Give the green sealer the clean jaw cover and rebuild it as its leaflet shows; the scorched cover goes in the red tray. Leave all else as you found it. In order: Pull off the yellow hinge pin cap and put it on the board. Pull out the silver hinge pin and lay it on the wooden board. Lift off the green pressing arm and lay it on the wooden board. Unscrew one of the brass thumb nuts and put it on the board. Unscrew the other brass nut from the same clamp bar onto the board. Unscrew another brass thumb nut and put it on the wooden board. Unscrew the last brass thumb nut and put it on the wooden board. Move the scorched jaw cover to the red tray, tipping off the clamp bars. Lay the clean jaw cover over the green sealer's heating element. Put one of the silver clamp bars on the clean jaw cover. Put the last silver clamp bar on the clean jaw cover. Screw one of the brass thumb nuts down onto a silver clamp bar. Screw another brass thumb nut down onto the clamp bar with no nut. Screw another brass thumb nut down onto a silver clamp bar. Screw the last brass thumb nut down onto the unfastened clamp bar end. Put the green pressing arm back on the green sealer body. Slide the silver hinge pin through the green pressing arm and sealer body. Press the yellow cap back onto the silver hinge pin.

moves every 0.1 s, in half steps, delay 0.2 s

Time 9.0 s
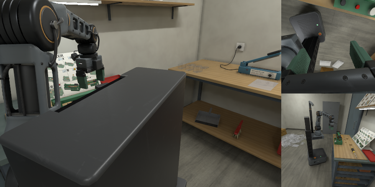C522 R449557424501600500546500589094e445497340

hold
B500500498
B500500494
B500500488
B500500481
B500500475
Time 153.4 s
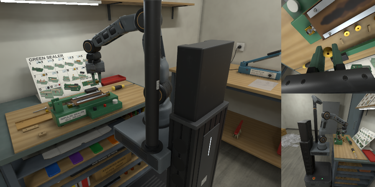C522 R437576485501600500403501477021e509496448

R482598532502600501500
R489606520502592499500
R495592510500572500500
R499570502500550500500
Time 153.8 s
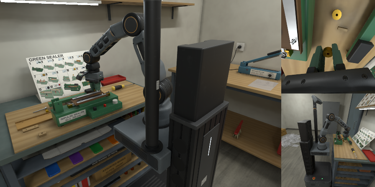C522 R432594494501600500415501552021e496500457

R500546500501528502500
R500528500501510502514
R502514499500502500510
hold
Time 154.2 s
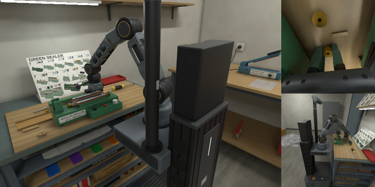C522 R432608495500600500436500577021e488504462

hold
hold
hold
hold
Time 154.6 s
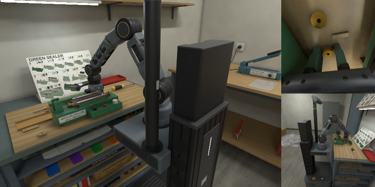C522 R432609495500600500436500577031e487505463

hold
R500488500
R500472500500500500504
R499448498
R499426496500500500506
R498408488
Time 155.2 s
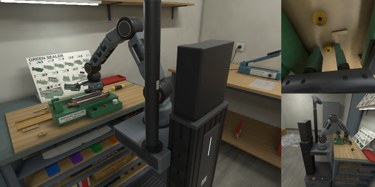C522 R432605495500600500436500577031e489504462

R500400479500498500514
R501406460
R501420439499500498528
R498454415
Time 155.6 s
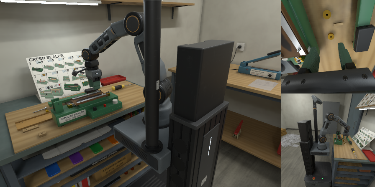C522 R432587493500600500436500577045e498499456

R498490402500500500528
R500518410
R499530427498500501517
R499528448
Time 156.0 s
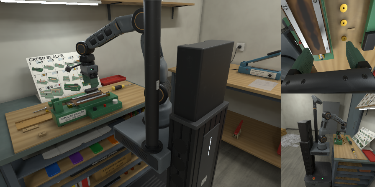C522 R432577473500600501436499577082e506496448

R500520465
R499510484
hold
R500502500
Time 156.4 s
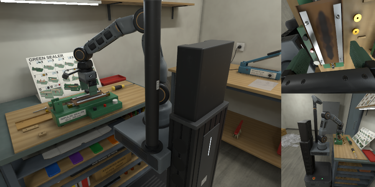C522 R432582463500600501436500577094e507496446

hold
R500502500
R500514500
R502528499500502500500
R500534500
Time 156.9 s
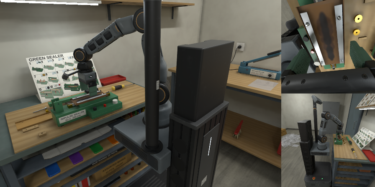C522 R431582463500600500436500577094e506496446

R500532500
R500520500
hold
hold
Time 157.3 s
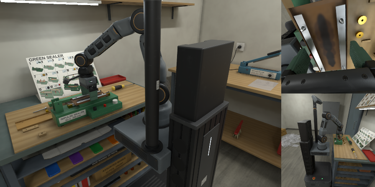C522 R432589462500600500436500577094e503497447

R500500500500500500476
hold
hold
hold
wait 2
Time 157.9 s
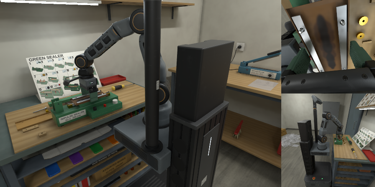C522 R432590462500600500436500577093e503497447

hold
hold
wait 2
R500486500
R500472500
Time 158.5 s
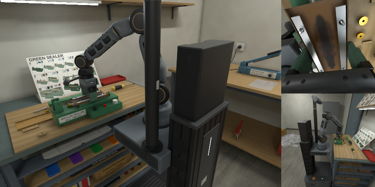C522 R431590462500600500436500577081e503497447

R502460499
R502452501500498500500
R510442512502496499500
R520438525501494498500
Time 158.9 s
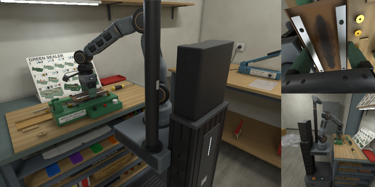C522 R432583462500600500436500577081e506496446

R538458545501492498500
R552484562503492497500
R561502574503492497500
R566510581504492499500
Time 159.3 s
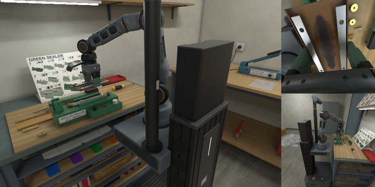C522 R436573468501600501433500574081e513495445

R569514584504492499500
R569516584503492497500
R569516584505492496500
R569518584505492496500
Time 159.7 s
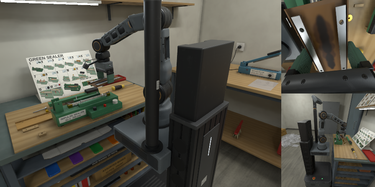C522 R453575488502600503428500569081e518495444

R566530581505492496500
R560546576505492496500
R552566562503492497500
R541582548503490497500
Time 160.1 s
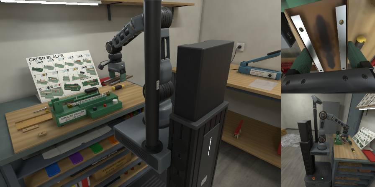C522 R467581505504600506424499565081e518495445

R527590534505490496500
R514588519505492496500
R507568508
R502544501502498499500
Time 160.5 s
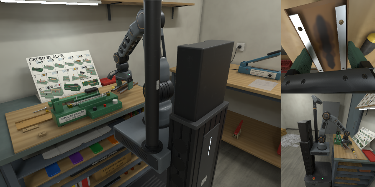C522 R474596514505600508420500560081e512496455

R501518498505500496500
R499498496510500491500
R497486497516500489500
R498484499517500489500
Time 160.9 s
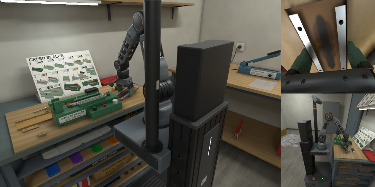C522 R475606515508599512419500558081e507498461

R497484497517500489500
R497484497517500487500
R499484496517500487500
R499486498517500489500
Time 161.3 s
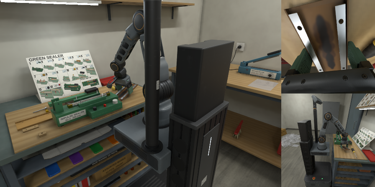C522 R475603515516596523418500558081e508497457

R500484500517500489500
R503484503517500487500
R515488521512500490500
R528494538507500494500
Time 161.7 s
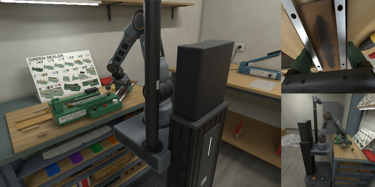C522 R475599514526589537418499558081e508497455

R535498546
R533500549
R533500549
R533500547
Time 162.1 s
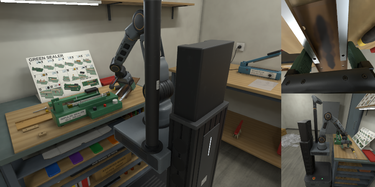C522 R481598523529587541418500558081e508497456

R535498546
R535498548
R533500549
R533498547
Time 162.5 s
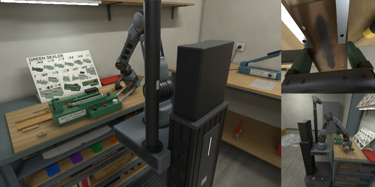C522 R488598533529587541418500558081e508498460

R533498547
R532498545
R528500538
R521500529
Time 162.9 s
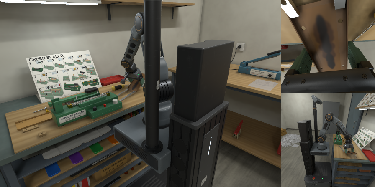C522 R495598544529587541418500558081e509499466

R511500516
R504500505
hold
hold
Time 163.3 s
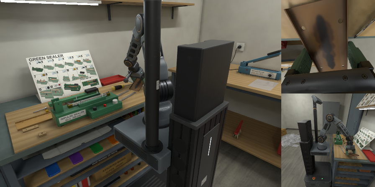C522 R499598549529587541418500558081e509500469

R498486501501502502500
R496470501500502506500
R486450508498504513500
R472438519495506518500
R452450535494506521500
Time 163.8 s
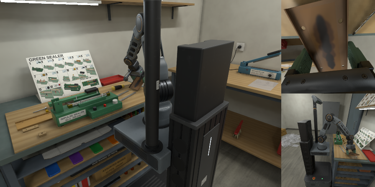C522 R499595549528587541419498558081e510499467

R434474551494506523500
R422500561494506523500
R417516564494506521500
R414524567493506519500
